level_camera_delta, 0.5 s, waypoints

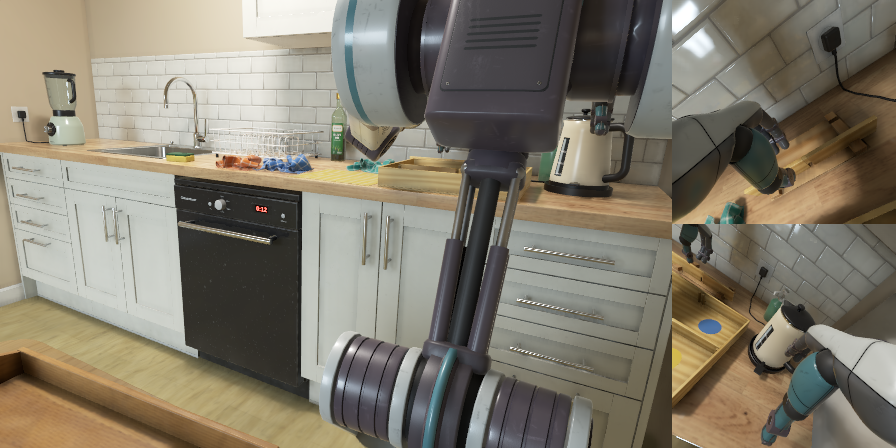R 655 24 1104, 0 100 0, 48 0 88, 119, tips 21 -14 152, 30 130 154, 6 130 155. L 398 122 1622, -1 100 -2, -48 -2 -88, 36, tips 21 -30 153, 30 -86 154, 6 -86 154. Base. Camera 1128, 1 25 97, 100 -3 0

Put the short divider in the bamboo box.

R499500500 L499545500502500500501t500500500
